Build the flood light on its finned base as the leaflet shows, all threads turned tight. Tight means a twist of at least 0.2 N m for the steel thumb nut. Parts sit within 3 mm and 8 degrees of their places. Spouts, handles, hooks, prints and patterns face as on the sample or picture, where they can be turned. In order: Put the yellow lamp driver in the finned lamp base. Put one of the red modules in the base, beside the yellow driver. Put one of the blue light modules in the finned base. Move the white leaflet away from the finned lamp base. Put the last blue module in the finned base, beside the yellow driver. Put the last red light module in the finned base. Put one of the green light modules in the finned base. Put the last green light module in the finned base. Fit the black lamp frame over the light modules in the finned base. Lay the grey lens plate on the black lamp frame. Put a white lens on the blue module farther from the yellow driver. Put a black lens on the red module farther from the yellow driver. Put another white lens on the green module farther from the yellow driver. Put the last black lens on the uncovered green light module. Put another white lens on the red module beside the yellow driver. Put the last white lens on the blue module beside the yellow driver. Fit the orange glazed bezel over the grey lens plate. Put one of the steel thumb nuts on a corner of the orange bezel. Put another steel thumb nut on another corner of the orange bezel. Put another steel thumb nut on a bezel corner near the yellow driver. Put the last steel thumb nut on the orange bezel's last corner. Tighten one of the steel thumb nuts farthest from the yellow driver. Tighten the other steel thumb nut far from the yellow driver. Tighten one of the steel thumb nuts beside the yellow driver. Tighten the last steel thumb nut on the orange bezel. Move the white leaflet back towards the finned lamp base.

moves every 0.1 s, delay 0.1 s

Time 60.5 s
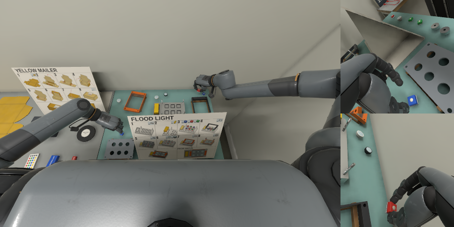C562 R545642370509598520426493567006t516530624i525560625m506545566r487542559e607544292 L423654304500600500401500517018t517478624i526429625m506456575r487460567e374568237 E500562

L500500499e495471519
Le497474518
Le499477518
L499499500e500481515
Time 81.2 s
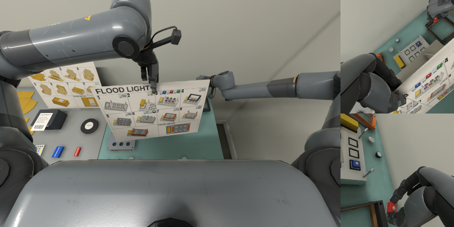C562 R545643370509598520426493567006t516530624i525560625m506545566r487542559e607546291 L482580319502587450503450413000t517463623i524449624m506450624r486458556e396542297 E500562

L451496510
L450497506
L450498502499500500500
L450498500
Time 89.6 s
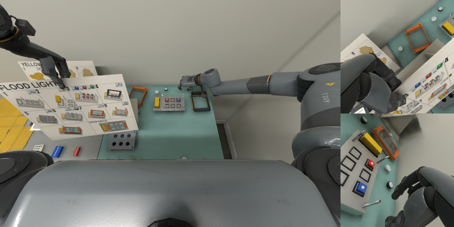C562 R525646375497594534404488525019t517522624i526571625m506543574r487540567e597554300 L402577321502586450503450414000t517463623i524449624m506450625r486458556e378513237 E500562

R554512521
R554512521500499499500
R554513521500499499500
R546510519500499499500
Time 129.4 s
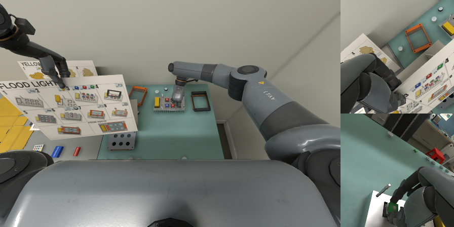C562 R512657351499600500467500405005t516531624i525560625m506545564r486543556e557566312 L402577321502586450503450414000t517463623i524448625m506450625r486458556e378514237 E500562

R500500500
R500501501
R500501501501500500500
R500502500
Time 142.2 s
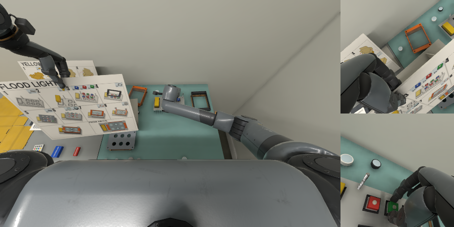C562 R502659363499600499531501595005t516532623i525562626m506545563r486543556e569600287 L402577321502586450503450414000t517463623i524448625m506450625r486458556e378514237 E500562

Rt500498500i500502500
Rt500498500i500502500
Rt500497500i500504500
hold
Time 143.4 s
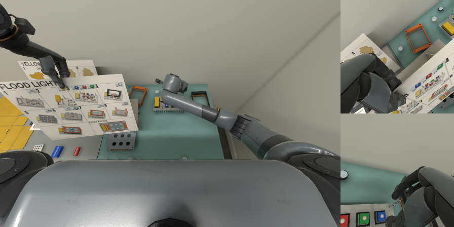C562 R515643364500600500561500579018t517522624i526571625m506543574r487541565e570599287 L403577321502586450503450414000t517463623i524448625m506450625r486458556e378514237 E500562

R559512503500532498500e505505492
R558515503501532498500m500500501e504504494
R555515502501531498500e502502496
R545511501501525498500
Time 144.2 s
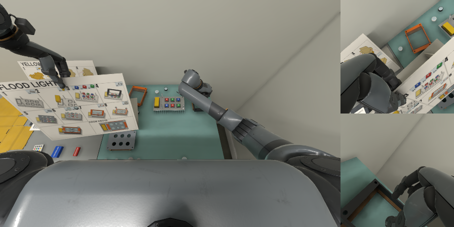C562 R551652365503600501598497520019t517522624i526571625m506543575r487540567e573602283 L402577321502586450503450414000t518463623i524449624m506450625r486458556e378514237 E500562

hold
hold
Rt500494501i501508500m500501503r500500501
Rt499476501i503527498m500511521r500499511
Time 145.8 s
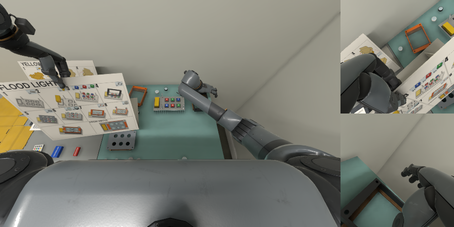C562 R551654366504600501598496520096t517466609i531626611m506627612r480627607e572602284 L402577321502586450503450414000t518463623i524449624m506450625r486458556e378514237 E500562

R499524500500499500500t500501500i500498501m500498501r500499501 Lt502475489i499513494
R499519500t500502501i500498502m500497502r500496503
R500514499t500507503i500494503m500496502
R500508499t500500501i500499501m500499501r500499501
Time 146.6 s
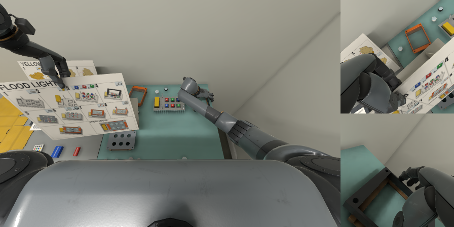C562 R551665366504600501598496521096t517476617i530616617m506619616r481620613e569603283 L402577321502586450503450414000t517463623i524449624m506450625r486458556e378514237 E500562

Rt500498499i500499501m500491504r501488505
Rt501510505i500500501m500487504r501487505
Rt502516507i500503499m500487503r501487504
Rt502518506m500488502r501487503
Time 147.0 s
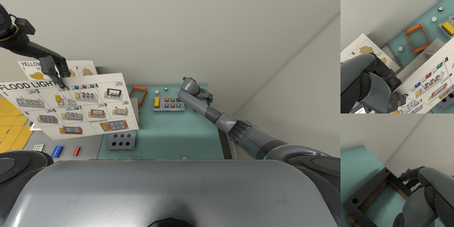C562 R551665366504600501598496521096t517478618i530616618m506610620r482608618e569603283 L402577321502586450503450414000t517463623i524449624m506450625r486458556e378514237 E500562

Rt504531507i500504498m500496504r501487502
Ri500504497m500489502r501487502
Ri500504498m500487502r501487502
Rt498522505m500484501
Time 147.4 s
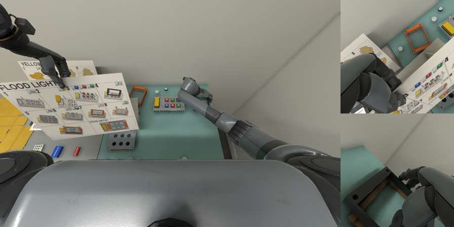C562 R551664366504600501598496521096t522489622i531621616m506610622r482605619e569603283 L402577321502586450503450414000t517463623i524449624m506450625r486458556e378514237 E500562

hold
Rt497523505m500485501
Rt497525505m500486501
hold
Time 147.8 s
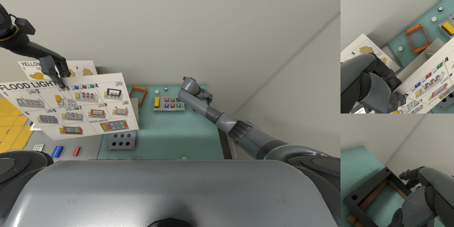C562 R551664366503600501598497521096t522486622i531623615m506609622r482605619e569603283 L402577321502586450503450414000t517463623i524449624m506450625r486458556e378514237 E500562

Rt496525505
R501494500
R500484500
R495470500500488500500e519495499
R488458498500473501500
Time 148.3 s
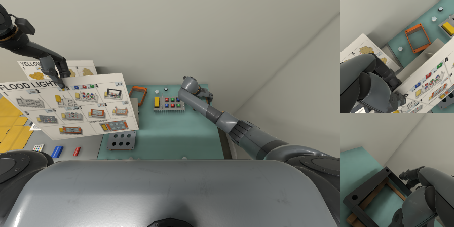C562 R551662366503600501598497521096t522487622i531623615m506609622r482605619e570603282 L402577321502586450503450414000t517463623i524449624m506450625r486458556e378514237 E500562

R477461495499465501500
R465470492499463500500
R456481492500462500500e516493499
R452489492500462501500e512492501
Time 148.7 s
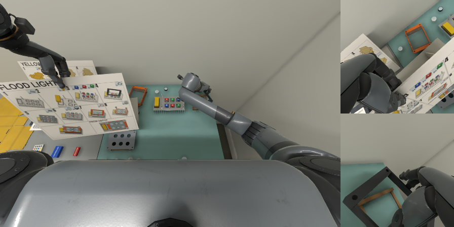C562 R540646364502600501577497564096t522487622i531623615m506609622r482605619e581600280 L402576321502586450503450414000t517463623i524449624m506450625r486458556e378514237 E500562

R451494492500463501500e508493503
R451496492500463501500e506493505
R451497491500462501500e504492507
R452497491500463501500e501491509
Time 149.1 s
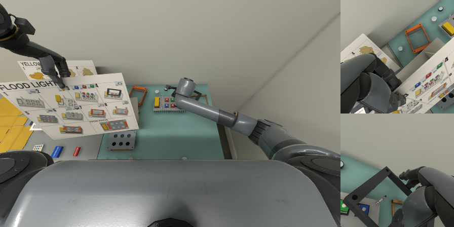C562 R519643360501600502530497595096t522487622i531623615m506609622r482605619e586597282 L402577321502586450503450414000t517463623i524449624m506450625r486458556e378514237 E500562

R460497493501470501500e500492509
R471497496501478501500
R485499498500488501500
hold
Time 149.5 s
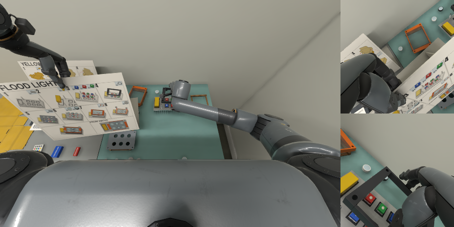C562 R502642357499600503484496599096t522487622i531623615m506609622r482605619e586594285 L402577321502586450503450414000t517463623i524449624m506450625r486458556e378514237 E500562

R500499500
hold
R500499500
R500503499500500500500
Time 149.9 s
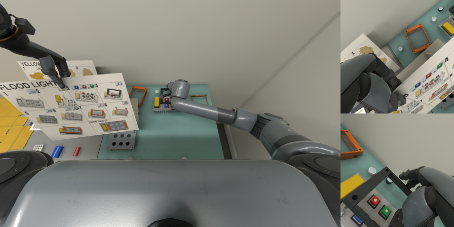C562 R500642356498600503481497598096t522487622i531623615m506609622r482605619e585594286 L402577321502586450503450414000t517463623i524449624m506450625r486458556e378514237 E500562

R499508498
R499510498
R500508498
hold
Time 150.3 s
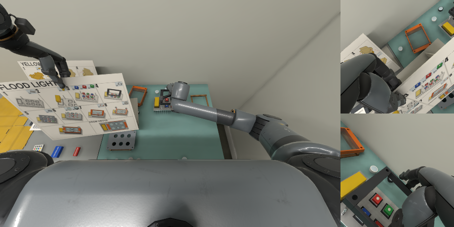C562 R500645356498600503481497598096t522487622i531623615m506609622r482605619e585595285 L402577321502586450503450414000t517463623i524449624m506450625r486458556e378514237 E500562

R500500499
hold
R500499500
hold
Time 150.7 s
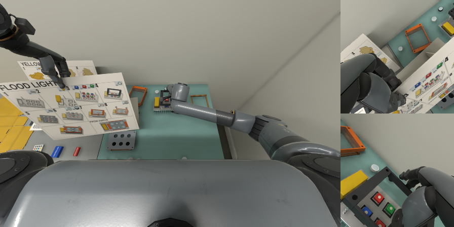C562 R500646356498600503481497598096t522487622i531623615m506609622r482605619e585595285 L402577321502586450503450414000t517463623i524449624m506450625r486458556e378514237 E500562

R500500500500499500500
R500501500
R500502500
R500503499
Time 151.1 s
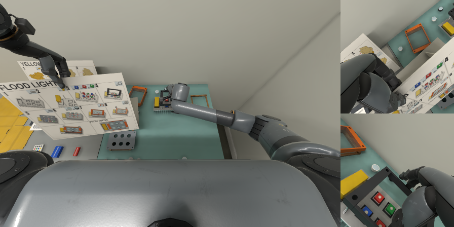C562 R500647356498600503480497598096t522487622i531623615m506609622r482605619e585595285 L402577321502586450503450414000t517463623i524449624m506450625r486458556e378514237 E500562

R500504499
R500504499
R500504499
R501504500
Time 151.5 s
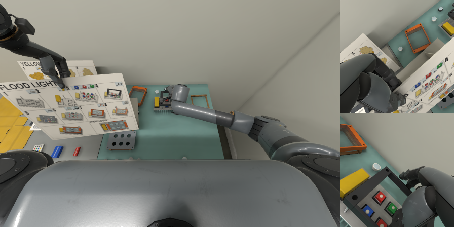C562 R500649356498600503480497598096t522487622i531623615m506609622r482605619e584596284 L402577321502586450503450414000t517463623i524449624m506450625r486458556e378514237 E500562

R501504500
R501504500
R500503499
hold
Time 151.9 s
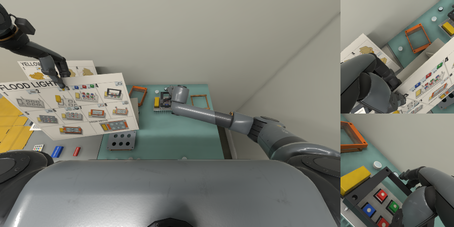C562 R500651356498600503480497598096t522487622i531623615m506609622r482605619e584596284 L402577321502586450503450414000t517463623i524449624m506450625r486458556e378514237 E500562

hold
hold
R501503500
R501509500
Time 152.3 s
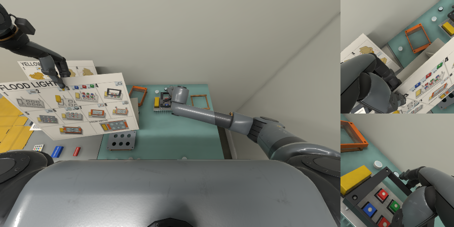C562 R500651356498600503480497598096t522487622i531623615m506609622r482605619e584597284 L402577321502586450503450414000t517463623i524449624m506450625r486458556e378514237 E500562

R501512499
R500512499
R500510499501500500500
R500508500
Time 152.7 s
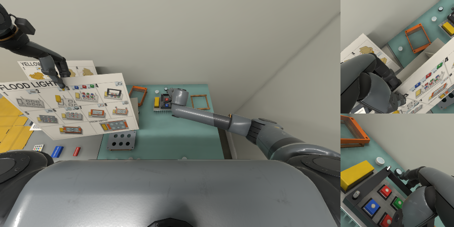C562 R500656356498600503480497598096t522487622i531623615m506609622r482605619e583598282 L402577321502586450503450414000t517463623i524449624m506450625r486458556e378514237 E500562

R500506500
R500504499
hold
hold
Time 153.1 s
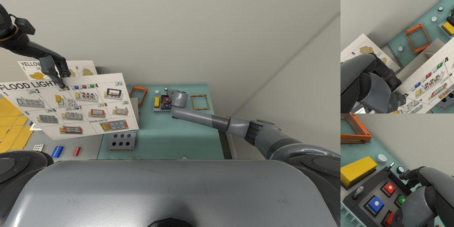C562 R500659356498600504480496598096t522487622i531623615m506609622r482605619e582599282 L402577321502586450503450414000t517463623i524449624m506450625r486458556e378514237 E500562

hold
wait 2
R501500500
R501501500
hold
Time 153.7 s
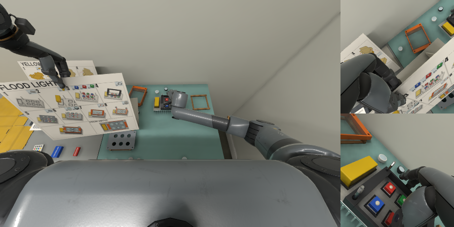C562 R500660356498600504480496598096t522487622i531623615m506609622r482605619e582599282 L402577321502586450503450414000t517463623i524449624m506450625r486458556e378514237 E500562

hold
Rt498512503m500493501r501493501
R500500500t501500500m500500501r500500501
Rt500499499i500501499m500501499r500501500
Rt500499500i500502499m500502499r500502500
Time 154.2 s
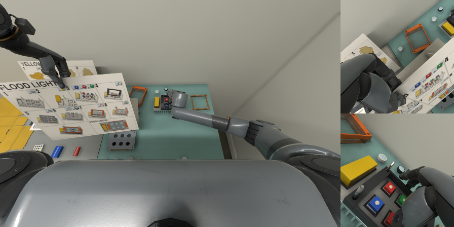C562 R500660356498600504480496598096t522486622i531623615m506610622r482605619e582599282 L402577321502586450503450414000t517463623i524449624m506450625r486458556e378514237 E500562

Rt500499499i500503497m500502498r500502500
Rt499497497i501505496m500503498r500503500 Lt503475489i499512495
Rt500499496r500502500
Rt499496498i501506496m500505497r500503500
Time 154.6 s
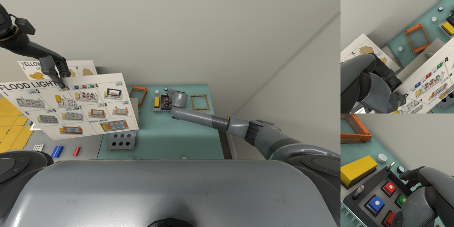C562 R500660356498600504480496598096t522485620i531623615m506613620r482608619e582599282 L402577321502586450503450414000t517463623i524448624m506450625r486458556e378514237 E500562

Rt497492498i501505496m500505497r499506498
Rt496492499i500498500m500505498r499509495
Rt496494498i499495502m500503499
R500499499i499494502r499506496
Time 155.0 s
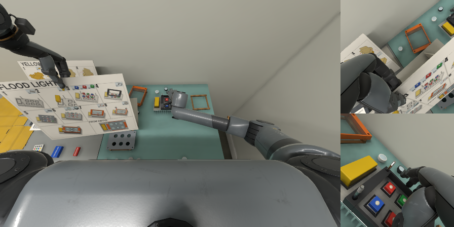C562 R500660356498600504480496598096t519477618i531626612m506618617r481615617e582599282 L402577321502586450503450414000t517463623i524448625m506450625r486458556e378514237 E500562

R500493499t499498498i500497501r500503498e502496504
R501486500i500498501
R501474500m500501500
R500466500
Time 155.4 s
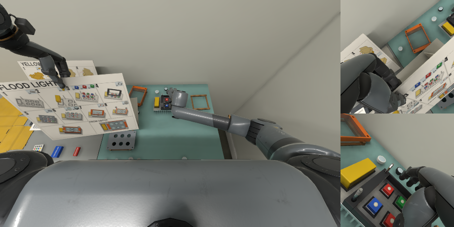C562 R500657356498600504480496598096t517475616i531620615m506619617r481620613e583598283 L402577321502586450503450414000t517463623i524448625m506450625r486458556e378514237 E500562

R500468500t499498499
R500477500
R500488500
R500496500
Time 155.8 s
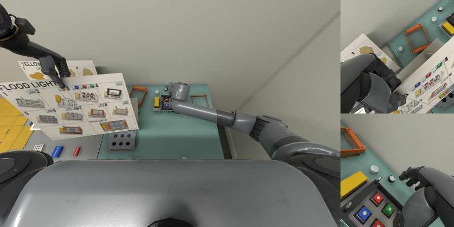C562 R500644356498600504480496598096t517475616i531619615m506620617r481620613e585595285 L402577321502586450503450414000t517463623i524448625m506450625r486458556e378514237 E500562

hold
Rt500498499
hold
Rt500499500i500498502m500493501r500498500
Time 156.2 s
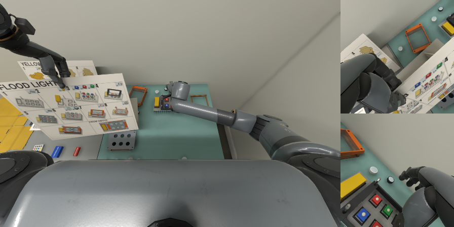C562 R500643356498600504480496598096t517476616i531619615m506620617r481620613e585595285 L402577321502586450503450414000t517463623i524448625m506450625r486458556e378514237 E500562

Rt500504502i499494505m500465501r502477505
Rt500509505i499489507m500435482r505439493
Rt500511505i499487506m500435461r506427467
Rt500509504r504446451
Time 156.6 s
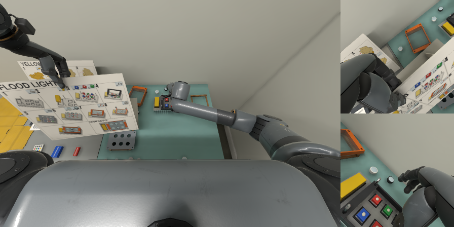C562 R500643356498600504480496598096t517478618i530615620m506585617r483594618e585595285 L402577321502586450503450414000t517463623i524448625m506450625r486458556e378514237 E500562

Rm500485474r501478460
hold
Rm500499495r500499494
hold
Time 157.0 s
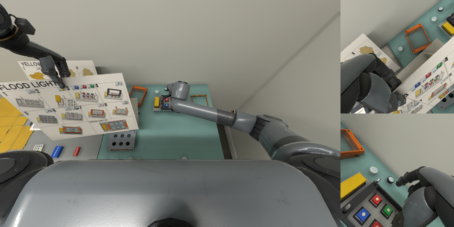C562 R500643356498600504480496598071t517487622i529605623m506544577r487541569e585595285 L402577321502586450503450414000t517463623i524448625m506450625r486458556e378514237 E500562

hold
hold
hold
hold
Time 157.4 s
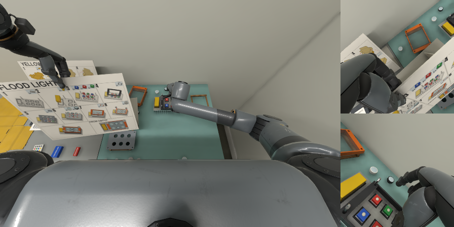C562 R500643356498600504480496598071t517487622i529605623m506544575r487540567e585595285 L402577321502586450503450414000t517463623i524448625m506450625r486458556e378514237 E500562

hold
hold
hold
hold
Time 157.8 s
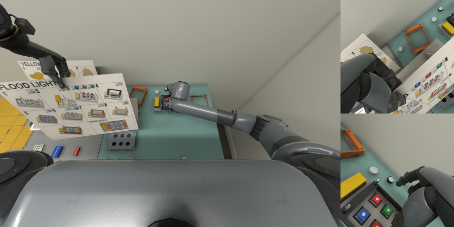C562 R500643356498600504480496598071t517487622i529605623m506544575r487540567e585595285 L402577321502586450503450414000t517463623i524448625m506450625r486458556e378514237 E500562

hold
hold
hold
hold
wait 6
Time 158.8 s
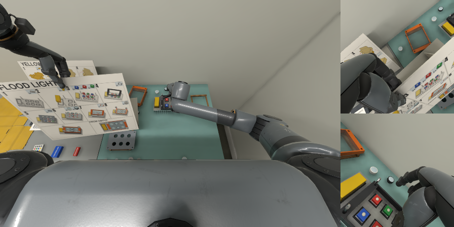C562 R500643356498600504480496598071t517487622i529605623m506544575r487540567e585595285 L402577321502586450503450414000t517463623i524448625m506450625r486458556e378514237 E500562

hold
hold
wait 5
R501500498499524501500t500502501i499494502e482510500
R501500496499546502500t500507502i499486502
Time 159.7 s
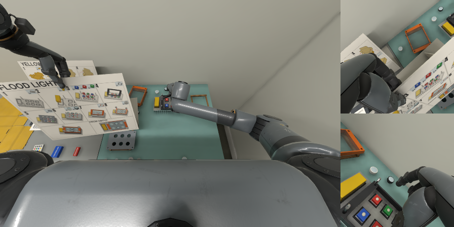C562 R500643356499600503484496599071t517487622i529605623m506544575r487540567e585595285 L402577321502586450503450414000t517463623i524448625m506450625r486458556e378514237 E500562

R500500494500544501500t500511502i499483502
R500500492500533500500t500510501
R501500492500524500500t500512500i499490500e478508499
R503501490500518500500t500510500i499490500e485506498
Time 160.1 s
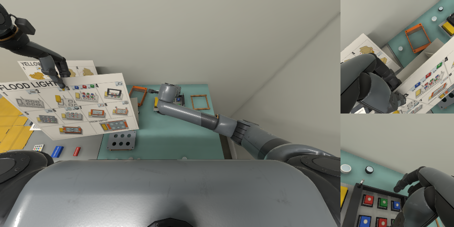C562 R501643353498600503542498591051t517498624i527588625m506544575r487540567e571603283 L403577321502586450503450414000t517463623i524448625m506450625r486458556e379514237 E500562

R506502477499516500500t499511500i499490500e492509489
R508504461499513500500t500511500i499490500e501513480
R509505452500495499500t500510500i500495500e523509476
R509505450500476499500t500508500i500496500e544501476
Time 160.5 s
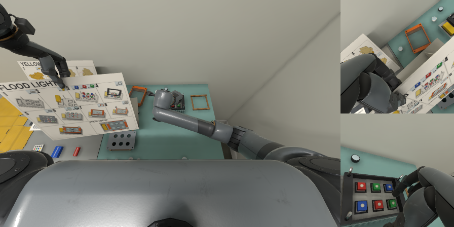C562 R503645341498600503558499581032t517511624i526576626m506544575r487540567e567607278 L402577321502586450503450414000t517463623i524448625m506450625r486458556e378513237 E500562

R510505454499466499500t500499500i500495499e553491479
R510505459499463498500t501509499i499485497m500500497r500500498e553483483
R508504464499462498500t500501500i500500499m500500499r500500499e550476487
R506504467499462499500i500503500e546471489
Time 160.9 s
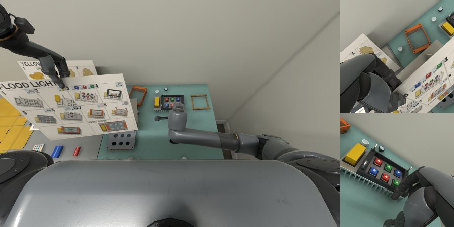C562 R507647322500600502512498599021t517518624i525566624m506544574r487540566e588604269 L402576321502586450503450414000t517463623i524448625m506450625r486458556e378514237 E500562

R505504468499462499500t499500500i500508501m500500501r500500501e543467491
R505504468499462499500e538465493
R506503470499462500500e533464495
R507503470499462500500e528463498
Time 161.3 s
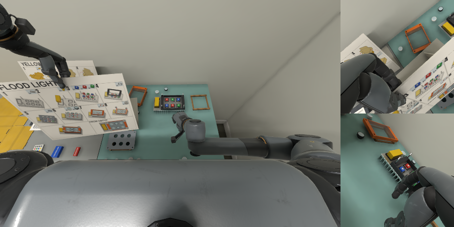C562 R509648308500600502456499590023t517519624i526573625m506544574r487540567e606591266 L402577321502586450503450414000t517463623i524448625m506450625r486458556e378514237 E500562

R506503471499462499500e522463502
R506503471499462499500e516463507
R506504471499462500500e511464512
R506504471499462500500
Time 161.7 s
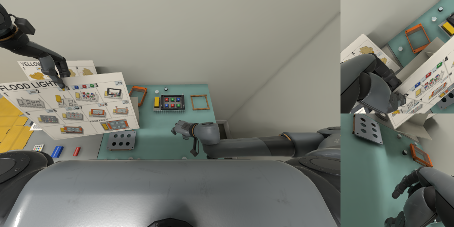C562 R512650294501600502415500553023t517519624i526573625m506544574r487540567e616575266 L402577321502586450503450414000t517463623i524448625m506450625r486458556e378513237 E500562

R506503471499462500500
R506503472499462499500
R505503472499461499500
R505503471499461499500e477463548
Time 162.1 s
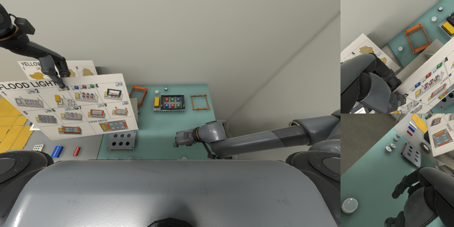C562 R514651282500600502400500499023t517519624i526573625m506544574r487540567e616561275 L402576321502586450503450414000t517463623i524448625m506450625r486458556e378514237 E500562

R505503471499462499500e463462555
R506503472499463499500e455461555
R506503478499470499500
R505503486499480499500
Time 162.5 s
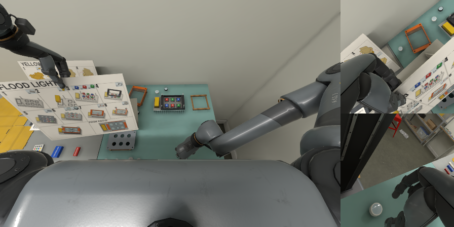C562 R517652269499600501415500447023t517519624i526573625m506544574r487540567e603547295 L402577321502586450503450414000t517463623i524448625m506450625r486458556e378514237 E500562

R503502493499490499500
hold
hold
hold
